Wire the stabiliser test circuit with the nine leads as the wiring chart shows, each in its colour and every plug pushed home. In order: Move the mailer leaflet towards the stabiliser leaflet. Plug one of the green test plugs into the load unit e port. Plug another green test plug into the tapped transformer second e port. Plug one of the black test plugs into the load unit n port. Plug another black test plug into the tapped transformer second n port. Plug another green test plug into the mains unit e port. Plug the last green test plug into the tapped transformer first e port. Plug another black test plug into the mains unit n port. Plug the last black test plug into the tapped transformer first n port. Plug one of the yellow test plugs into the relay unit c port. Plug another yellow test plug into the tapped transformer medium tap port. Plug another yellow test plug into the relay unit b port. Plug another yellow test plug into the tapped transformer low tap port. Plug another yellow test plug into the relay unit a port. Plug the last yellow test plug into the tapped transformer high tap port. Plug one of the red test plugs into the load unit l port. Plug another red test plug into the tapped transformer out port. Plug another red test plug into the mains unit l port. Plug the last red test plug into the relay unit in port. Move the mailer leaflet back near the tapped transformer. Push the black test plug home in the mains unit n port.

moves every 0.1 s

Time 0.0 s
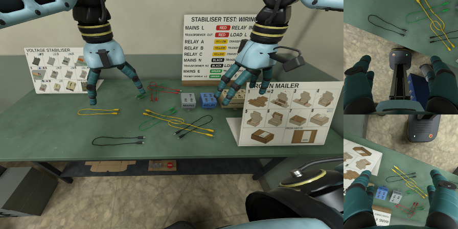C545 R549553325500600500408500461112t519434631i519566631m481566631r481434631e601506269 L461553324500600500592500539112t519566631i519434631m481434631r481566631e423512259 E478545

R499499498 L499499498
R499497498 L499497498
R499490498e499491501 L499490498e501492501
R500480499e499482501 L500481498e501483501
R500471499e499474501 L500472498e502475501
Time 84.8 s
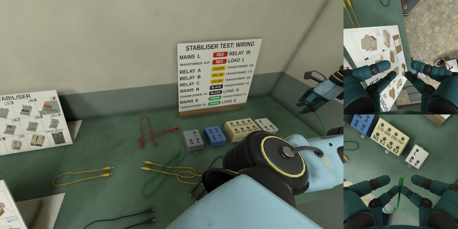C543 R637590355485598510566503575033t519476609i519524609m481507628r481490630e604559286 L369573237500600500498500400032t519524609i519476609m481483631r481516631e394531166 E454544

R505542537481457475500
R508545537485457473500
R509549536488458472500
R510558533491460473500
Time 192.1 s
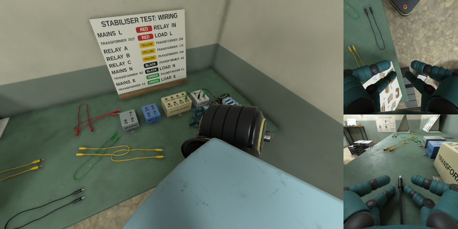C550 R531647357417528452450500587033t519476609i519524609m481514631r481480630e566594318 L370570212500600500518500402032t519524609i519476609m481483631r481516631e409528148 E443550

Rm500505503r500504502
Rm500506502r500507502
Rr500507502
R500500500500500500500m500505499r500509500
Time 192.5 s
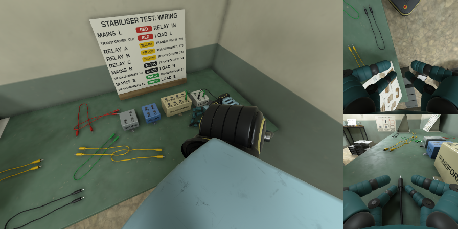C550 R531646357417528452450500587033t519476609i519524609m481517632r481486633e566593318 L370570212500600500518500402032t519524609i519476609m481483631r481516631e409528148 E443550

Rm500504498r500508498
R501500500r500505497
Rm500498497r500496498
Rm500494498r500493499
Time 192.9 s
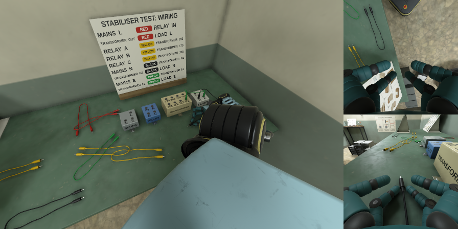C550 R531647357417528452450500587033t519476609i519524609m481519630r481489630e566594318 L370570212500600500518500402032t519524609i519476609m481483631r481516631e409528148 E443550

Rm500491498r500493498
R501498499
R501497499
R500496500500499500500m500503502r500500502
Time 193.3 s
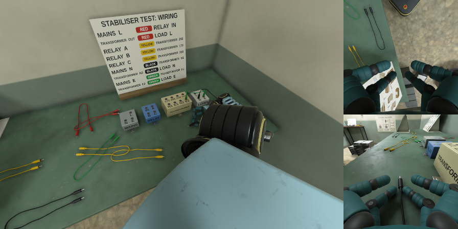C550 R531646357417528452450500587033t519476609i519524609m481511629r481484629e566593318 L370570212500600500518500402032t519524609i519476609m481483631r481516631e409528148 E443550

R498497502500497500500
R497498503
R498499502m500502501
hold
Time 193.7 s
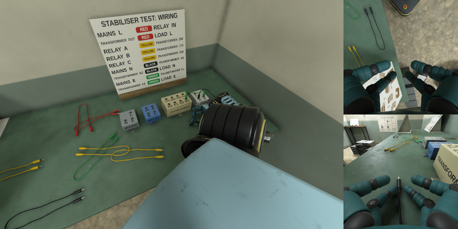C550 R531646358418528450448500585033t519476609i519524609m481515631r481484631e565593319 L370570212500600500518500402032t519524609i519476609m481483631r481516631e409528147 E443550

hold
hold
hold
R500501499
R499503499500499499500
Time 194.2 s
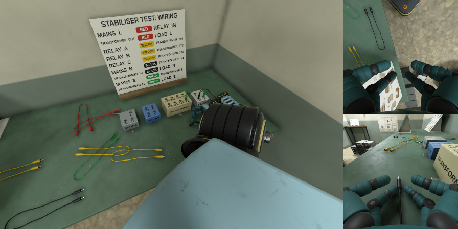C550 R530646358418528450448500585033t519476609i519524609m481515631r481485631e564593319 L370570212500600500518500402032t519524609i519476609m481483631r481516631e409528148 E443550

hold
hold
hold
hold
